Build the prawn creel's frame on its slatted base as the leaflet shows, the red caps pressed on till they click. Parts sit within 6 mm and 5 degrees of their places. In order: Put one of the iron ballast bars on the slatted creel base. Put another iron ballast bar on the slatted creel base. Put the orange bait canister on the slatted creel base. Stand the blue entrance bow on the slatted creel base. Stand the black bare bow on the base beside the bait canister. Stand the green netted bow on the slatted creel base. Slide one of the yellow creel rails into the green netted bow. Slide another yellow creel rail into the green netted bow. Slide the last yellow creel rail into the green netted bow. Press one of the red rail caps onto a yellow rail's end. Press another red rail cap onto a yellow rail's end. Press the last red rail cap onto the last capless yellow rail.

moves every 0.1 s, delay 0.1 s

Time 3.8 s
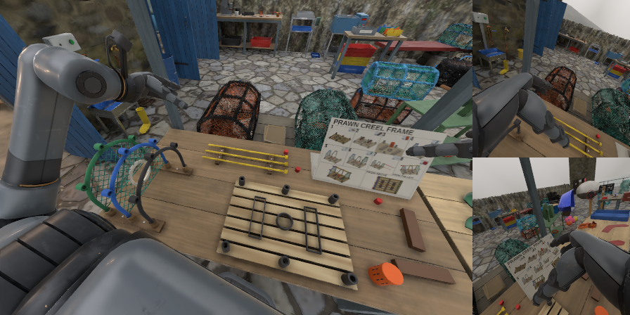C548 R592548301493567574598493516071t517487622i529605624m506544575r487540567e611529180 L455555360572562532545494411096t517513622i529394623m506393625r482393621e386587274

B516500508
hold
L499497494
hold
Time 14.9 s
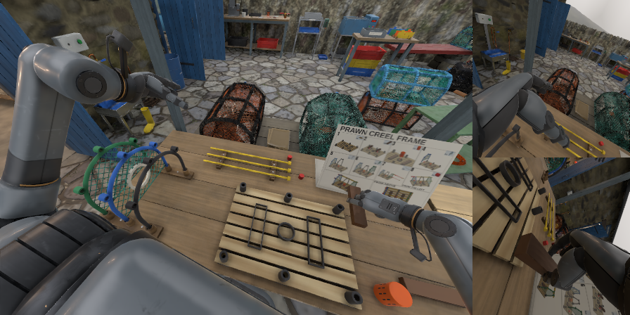C548 R608637319518583553417484553018t514524623i526571625m506544564r487542557e603600196 L456555360572562532545494411096t517513622i529394623m506393625r482393621e387587277

R446493507
R446493504500498500500
R446494502500497500500
R445494500e483516505
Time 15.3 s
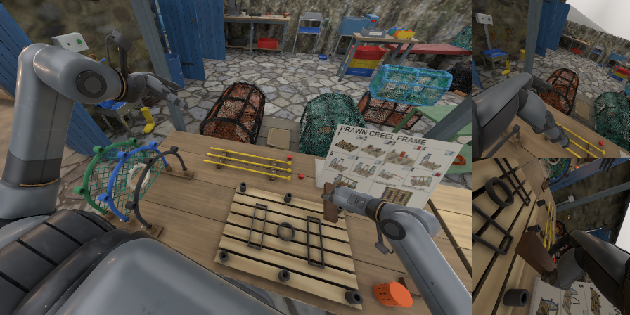C548 R582635322516583554415484549019t517523623i526572625m506545563r486543556e598606198 L456555360572562532545494411096t517513622i529394623m506393625r482393621e387587277

R445495497501498501500e480518503
R445496494501497501500e479516502
R445497493501497500500
R447498490501498500500
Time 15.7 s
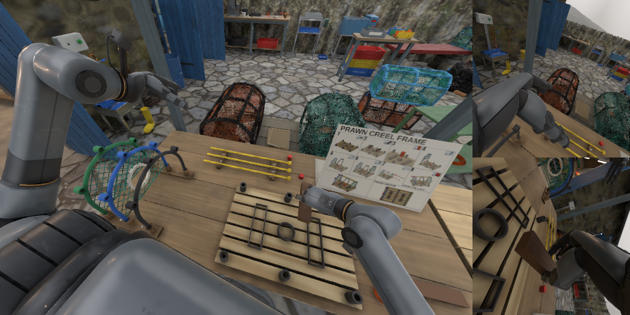C548 R561634321514582555413483547019t518523623i526572625m506545563r486543556e591612198 L456555360572562532545494411096t517513622i529394623m506393625r482393621e387587277

R447499487501498500500
R448500485501497500500
R448501482e469512492
R450503479501498500500e467511487
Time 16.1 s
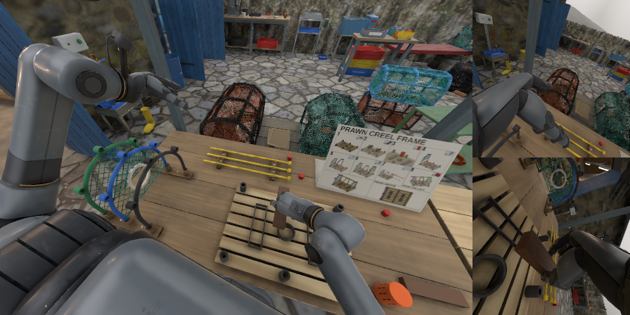C548 R538636315512582556412483544019t518523623i526572625m506545563r486543556e581618197 L456555360572562532545494411096t517513622i529394623m506393625r482393621e387587277

R453506478501498500500e470506484
R467515483501498500500e479502485
R482523489e488499487
R494523495
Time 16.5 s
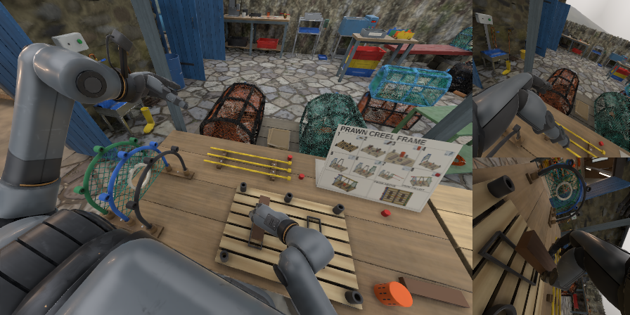C548 R521642308511581558410483541019t518523623i526572625m506545563r486543556e568621191 L456555360572562532545494411096t517513622i529394623m506393625r482393621e388587277

R499516498
R501507499
hold
hold
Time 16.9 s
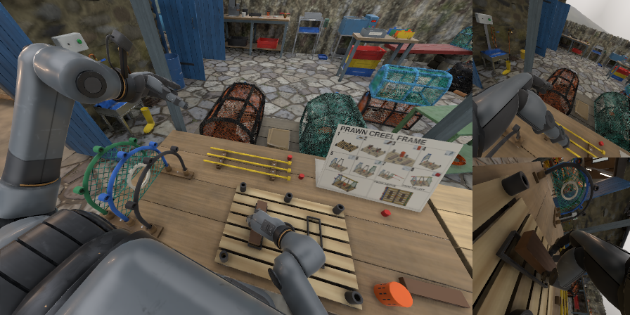C548 R520649307511581558410483541019t518523623i526572625m506545563r486543556e567620189 L456555360572562532545494411096t517513622i529394623m506393625r482393621e387587277

hold
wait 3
Rt507545478
hold
R499497498
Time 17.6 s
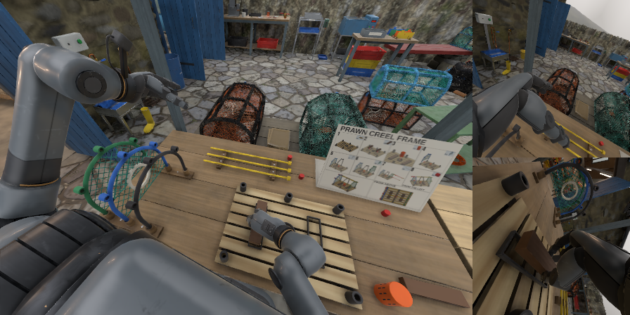C548 R520648307511581558410483541019t517523623i526572625m506545563r486543556e567620189 L456555360572562532545494411096t517513622i529394623m506393625r482393621e388587277

hold
hold
R500496499
hold
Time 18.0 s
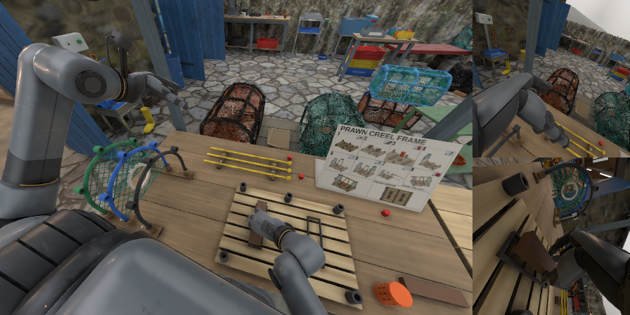C548 R520648307511581558410483541019t517523623i526572625m506545563r486543556e567620189 L456555360572562532545494411096t517513622i529394623m506393625r482393621e388587277

R500497499
R501499498499500500500
R502501497
R501502497499499501500
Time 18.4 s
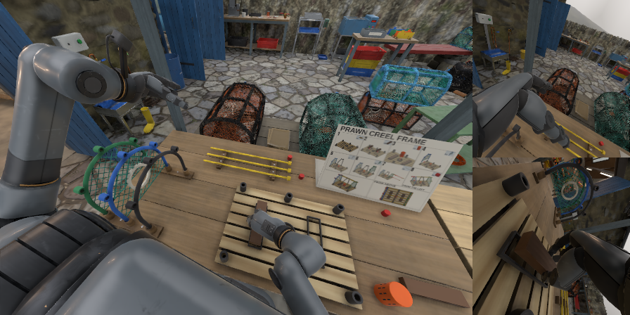C548 R520649307511581557410483541018t517523623i526572625m506545563r486543556e567620189 L456555360572562532545494411096t517513622i529394623m506393625r482393621e388587277

R500503498
R500503499
R500503499
R500503498
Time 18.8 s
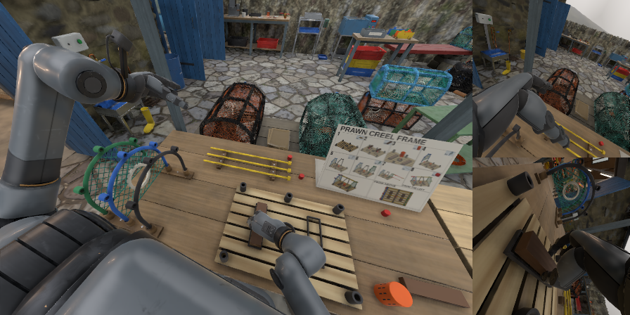C548 R520651307510582557410483540018t517523623i526572625m506545563r486543556e568620189 L456555360572562532545494411096t517513622i529394623m506393625r482393621e387587277

R500503498
R500502499
R499502499
R499501499
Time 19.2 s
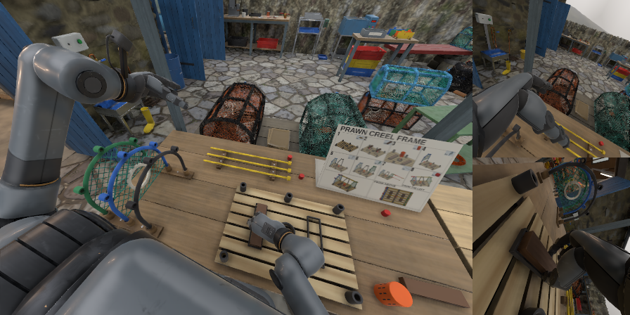C548 R520654307510582557410483540018t517523623i526572625m506545563r486543556e568620189 L456555360572562532545494411096t517513622i529394623m506393625r482393621e388587277

hold
hold
R500502500t504525493i497471490
Rt501500500i500499500
R501502499t501499500i500501500
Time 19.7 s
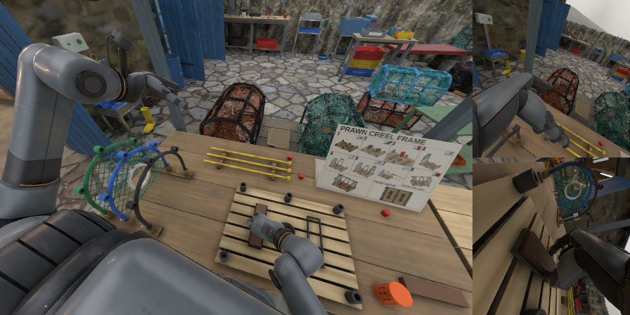C548 R520654307510582557410483541019t515523623i526572625m506545563r486543556e568620189 L456555360572562532545494411096t517513622i529394623m506393625r482393621e388587277

Rt501499500i500502500
Rt501499500i500501500
R500501499t501497500i500502500
R500497496t502489500i501508500m500499504r500499504
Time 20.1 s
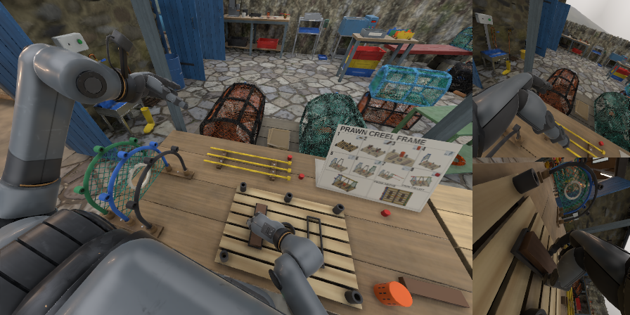C548 R520654307510582557410483540022t515521623i526575625m506545563r486543556e568620189 L456555360572562532545494411096t517513622i529394623m506393625r482393621e388587277

R499491492t502482500i501514499m500500506r500497506
R501483489t501487501i501510500m500500506r500497507
R506478489499500500500t500495501i500503500m500500506r500499506
R522484500498500501500t500501500i500498500m500499505r500500504
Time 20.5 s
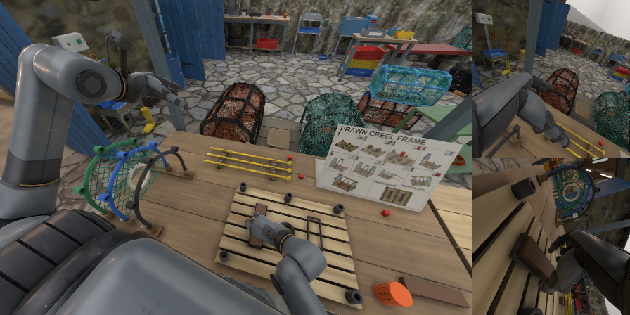C548 R521649303510582557410483540044t517506623i527587625m506545569r487540563e570618185 L456555360572562532545494411096t517513622i529394623m506393625r482393621e388587277

R538493512498499503500t500502500m500499504r500500503e533492511
R547498517498499503500m500499503
R550499515498500502500r500500501
R550498511499500501500m500500501
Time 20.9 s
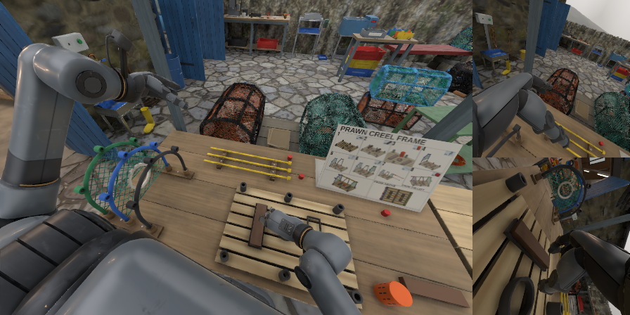C548 R537646307507584554410481540040t517507624i527585625m506543574r487540566e586613190 L456555360572562532545494411096t517513622i529394623m506393625r482393621e387587277

R550498506499500501500
R550497499e533471495
R550495493501500499500e528468488
R547494484502500498500e523464480
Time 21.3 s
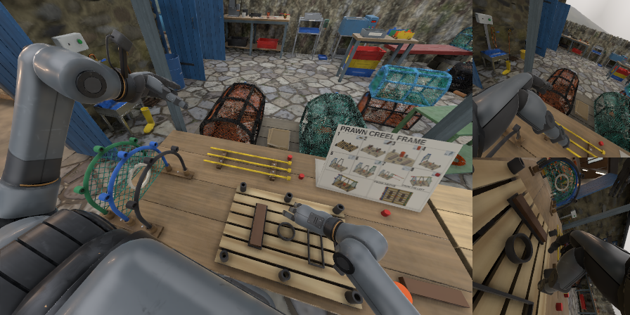C548 R557645309506584553411481541040t517507624i527585625m506544575r487540567e598604190 L456555360572562532545494411096t517513622i529394623m506393625r482393621e388587277

R542491477502500498500e519460475
R536489474502501498500e514459474
R530488475501501498500e509462476
R521490481501500498500
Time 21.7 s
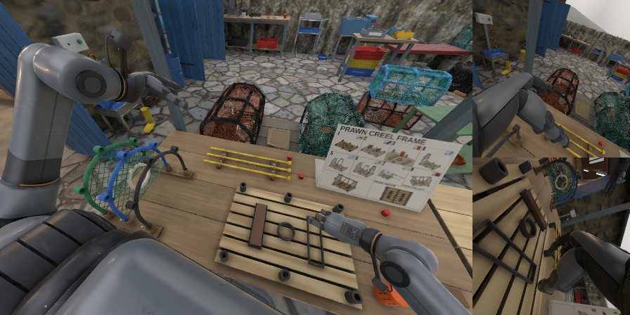C548 R576641301509582556410482540040t517507624i527585625m506544575r487540567e606586180 L456554360572562532545494411096t517513622i529394623m506393625r482393621e387587277

R513493489
R506497496
R502499499
hold
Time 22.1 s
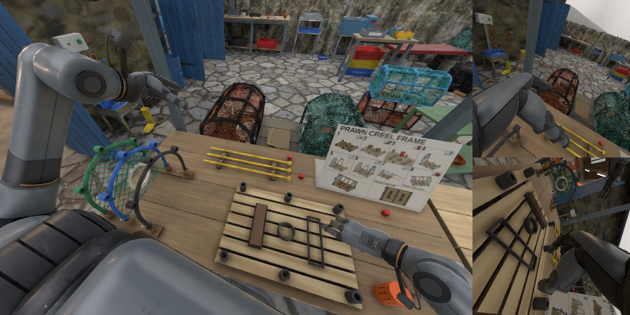C548 R582637295510581557410483540040t517507624i527585625m506544575r487540567e608578175 L456554360572562532545494411096t517513622i529394623m506393625r482393621e388587277

hold
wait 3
R500501501
hold
hold
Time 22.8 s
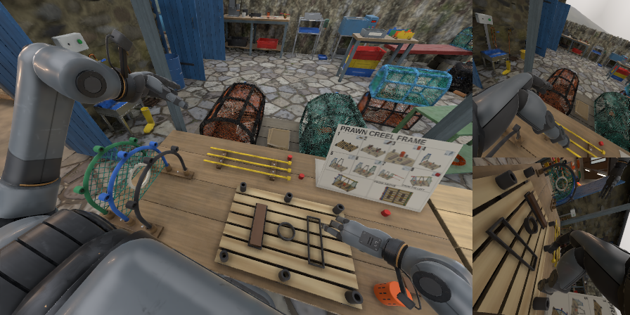C548 R582637295510582557410483540040t517507624i527585625m506544575r487540567e608578175 L456554360572562532545494411096t517513622i529394623m506393625r482393621e388587277

hold
B497500501
B488500503
B475500507
B462500511
